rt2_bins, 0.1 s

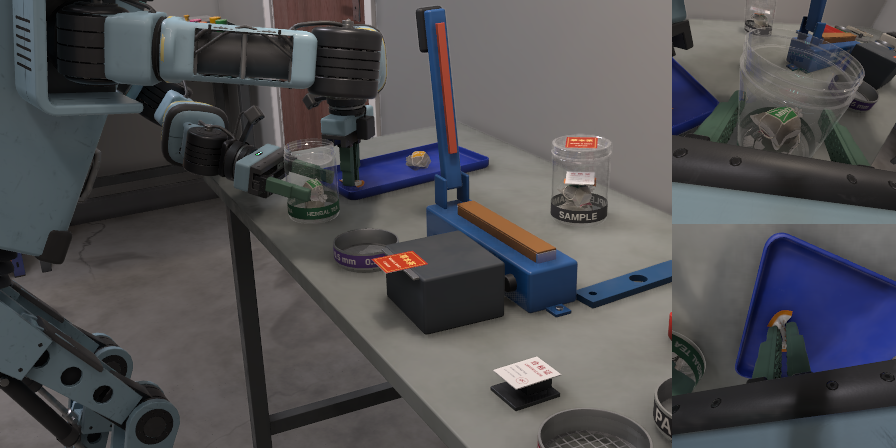R 511 -181 18, -1 0 -100, 88 47 -1, 7. L 389 -258 54, 53 -82 -21, -84 -54 1, 81. Base. Camera -311 -1431 527, 49 79 -37, 83 -55 -6

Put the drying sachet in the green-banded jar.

0 128 128 128 128 128 128 235 128 128 128 128 128 128 81 128 128 128
